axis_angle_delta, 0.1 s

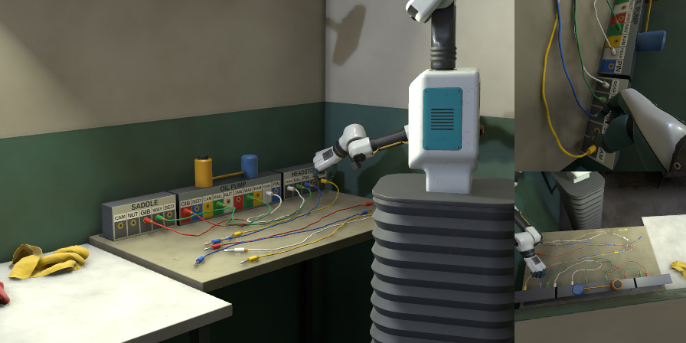R 434 -616 902, 18 -66 -73, 91 39 -13, 12, tips 15 28 125, 15 66 126, 6 44 74, -10 41 66, -21 39 60. Base. Camera -96 1880 1442, 29 -94 -20, -95 -30 -1

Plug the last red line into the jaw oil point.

position: -1.2 0.5 0.1; rotation: 0.05 -0.13 -0.99 9.6; gripper: 1.2; thumb: 0.0 0.0 0.0; index: 0.0 0.0 0.0; middle: 0.0 0.0 0.0; ring: 0.0 0.0 -0.1; little: 0.0 0.0 0.0
base: 0.0 0.0 0.0
